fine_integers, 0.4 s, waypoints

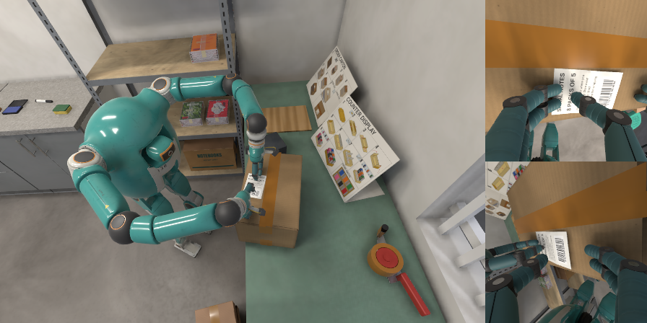R 586 -65 229, -5 66 -75, 6 -75 -66, 55, tips 0 -34 146, 12 33 146, -12 42 148. L 558 59 204, 6 -25 -97, 23 -94 25, 12, tips 0 15 145, 12 -14 146, -12 -14 146. Base. Camera 812 -464 1015, -32 54 -78, 91 42 -9
58622,-6503,22920,-24219,-982,282,5471,0,-3429,14556,1152,3340,14645,-1151,4164,14833,55765,5921,20432,28666,3456,462,1216,0,1516,14523,1151,-1411,14628,-1152,-1410,14632,0,0,0

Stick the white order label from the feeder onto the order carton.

59304,-9048,25694,-24572,-990,289,5129,0,-3414,14582,1152,3301,14640,-1151,3367,14713,56444,3433,20246,27834,3369,545,1606,0,1530,14529,1151,-1753,14734,-1151,-1866,14826,15,4,0
